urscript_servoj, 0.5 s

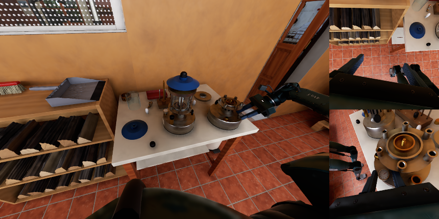R joints 68 77 -79 55 -42 87 -104, 438 -517 94, 20 69 -70, 96 -27 1, 38. L joints 141 99 -100 130 -77 101 19, 320 379 291, 41 -11 -91, -26 -97 0, 110. Torso joints 352. Base. Camera 112 -20 490, 75 -18 -64, -23 -97 0
servoj([1.1898, 1.3453, -1.3856, 0.9551, -0.7378, 1.5166, -1.8075]) # right
rq_move(166) # right
servoj([2.4555, 1.7272, -1.7490, 2.2612, -1.3493, 1.7713, 0.3384]) # left
rq_move(0) # left
set_torso([0.352])
set_base([0.000, 0.000, 0.0000])

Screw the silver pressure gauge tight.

servoj([1.1864, 1.3528, -1.3857, 0.9675, -0.7352, 1.5062, -1.7993]) # right
rq_move(215) # right
servoj([2.4551, 1.7263, -1.7495, 2.2607, -1.3495, 1.7707, 0.3386]) # left
set_base([0.000, 0.000, -0.0001])
